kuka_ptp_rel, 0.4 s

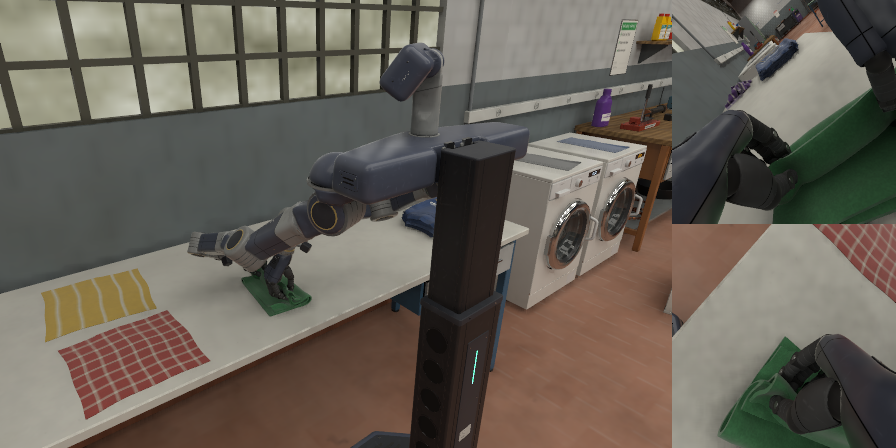R joints -12 58 -74 61 60 -72 -19, 413 139 847, -2 -37 -93, 4 93 -37, 5, tips 16 40 123, 21 61 126, 4 60 125, -13 57 122, -27 57 109. L joints 20 60 -56 16 108 -87 -112, 579 144 848, -2 -37 -93, 5 93 -37, 5, tips 16 -42 123, 22 -62 126, 3 -61 126, -13 -55 122, -27 -56 110. Torso joints 630. Base. Camera -634 794 1611, 71 -58 -40, -63 -78 0

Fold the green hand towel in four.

R: PTP_REL {A1 2.92, A2 -1.76, A3 0.60, A4 2.52, A5 -0.12, A6 2.38, A7 -1.37}
R: GRIP(23.4)
R: SET_thumb({thumb_x -2.5, thumb_y -26.8, thumb_z 6.3})
R: SET_index({index_x 0.5, index_y 14.0, index_z 2.7})
R: SET_middle({middle_x -0.4, middle_y 9.3, middle_z 1.9})
R: SET_ring({ring_x -0.5, ring_y 8.9, ring_z -0.8})
R: SET_little({little_x 0.0, little_y 6.5, little_z 0.0})
L: PTP_REL {A1 1.36, A2 -0.35, A3 -1.84, A4 5.15, A5 -2.64, A6 2.48, A7 4.30}
L: GRIP(23.4)
L: SET_thumb({thumb_x -2.7, thumb_y 26.1, thumb_z 6.6})
L: SET_index({index_x 0.1, index_y -15.2, index_z 3.4})
L: SET_middle({middle_x -0.2, middle_y -9.9, middle_z 1.5})
L: SET_ring({ring_x 0.0, ring_y -8.9, ring_z -0.1})
L: SET_little({little_x 0.0, little_y -8.6, little_z 0.0})
